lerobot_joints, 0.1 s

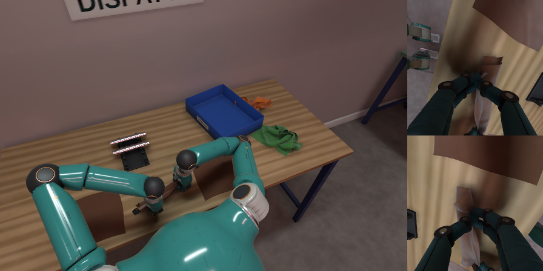R joints 80 54 -39 143 78 -112 -94, 364 -131 54, 23 4 -97, -96 -16 -24, 0, tips 0 -4 146, 12 4 147, -12 3 147. L joints 133 39 -92 134 -92 77 132, 333 13 52, 27 4 -96, 95 16 28, 0, tips 0 6 145, 12 2 145, -12 -5 147. Torso joints 411. Base. Camera -181 104 977, 58 -37 -72, -53 -85 1
{"right_j1.pos": 79.8, "right_j2.pos": 54.1, "right_j3.pos": -39.3, "right_j4.pos": 142.6, "right_j5.pos": 78.4, "right_j6.pos": -111.9, "right_j7.pos": -93.7, "right_grip.pos": 0, "right_thumb_x.pos": 0.0, "right_thumb_y.pos": -3.8, "right_thumb_z.pos": 145.9, "right_index_x.pos": 11.5, "right_index_y.pos": 3.9, "right_index_z.pos": 147.0, "right_middle_x.pos": -11.5, "right_middle_y.pos": 3.2, "right_middle_z.pos": 146.5, "left_j1.pos": 133.2, "left_j2.pos": 39.4, "left_j3.pos": -91.6, "left_j4.pos": 133.6, "left_j5.pos": -92.0, "left_j6.pos": 77.3, "left_j7.pos": 131.6, "left_grip.pos": 0, "left_thumb_x.pos": 0.0, "left_thumb_y.pos": 6.1, "left_thumb_z.pos": 145.2, "left_index_x.pos": 11.5, "left_index_y.pos": 1.8, "left_index_z.pos": 145.3, "left_middle_x.pos": -11.5, "left_middle_y.pos": -4.7, "left_middle_z.pos": 147.4, "t1.pos": 410.7, "forward.pos": 0.0, "left.pos": 0.0, "turn_left.pos": 0.0}

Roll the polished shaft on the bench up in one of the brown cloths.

{"right_j1.pos": 81.0, "right_j2.pos": 55.7, "right_j3.pos": -40.7, "right_j4.pos": 141.0, "right_j5.pos": 80.5, "right_j6.pos": -109.9, "right_j7.pos": -94.5, "right_grip.pos": 0, "right_thumb_x.pos": 0.0, "right_thumb_y.pos": 30.3, "right_thumb_z.pos": 120.8, "right_index_x.pos": 11.5, "right_index_y.pos": -24.1, "right_index_z.pos": 129.6, "right_middle_x.pos": -11.5, "right_middle_y.pos": -23.4, "right_middle_z.pos": 130.1, "left_j1.pos": 132.6, "left_j2.pos": 40.1, "left_j3.pos": -91.9, "left_j4.pos": 134.2, "left_j5.pos": -91.7, "left_j6.pos": 77.0, "left_j7.pos": 131.3, "left_grip.pos": 0, "left_thumb_x.pos": 0.0, "left_thumb_y.pos": -1.2, "left_thumb_z.pos": 141.9, "left_index_x.pos": 11.5, "left_index_y.pos": 5.0, "left_index_z.pos": 143.7, "left_middle_x.pos": -11.5, "left_middle_y.pos": 3.2, "left_middle_z.pos": 143.8, "t1.pos": 410.1, "forward.pos": 0.0, "left.pos": 0.0, "turn_left.pos": 0.0}
